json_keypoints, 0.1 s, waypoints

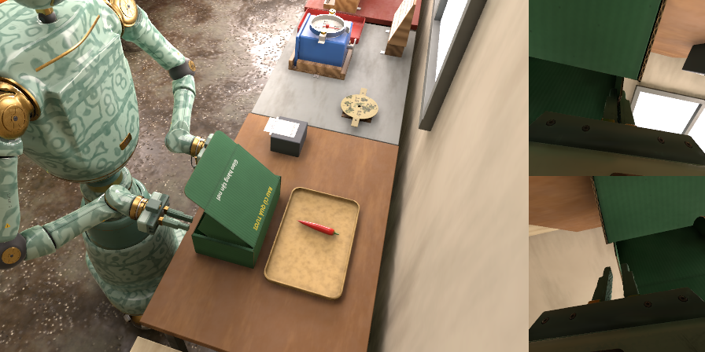R 412 -163 148, 99 7 -14, -7 100 -2, 17. L 466 109 144, 99 2 -11, -1 100 0, 2. Base. Camera 812 -713 1113, -20 62 -76, 95 31 1
{"right": {"points": [293.7, -170.5, 165.2, 413.5, -181.1, 148.6, 410.9, -143.9, 147.7]}, "left": {"points": [346.6, 107.4, 156.3, 465.8, 120.4, 143.7, 466.1, 98.1, 143.6]}, "base": [0.0, 0.0, 0.000]}

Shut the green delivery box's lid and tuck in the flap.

{"right": {"points": [318.3, -220.9, 201.8, 432.9, -192.6, 173.4, 417.4, -159.0, 168.7]}, "left": {"points": [348.3, 106.9, 156.9, 467.0, 120.2, 141.8, 467.6, 100.2, 141.8]}, "base": [0.0, 0.1, 0.000]}
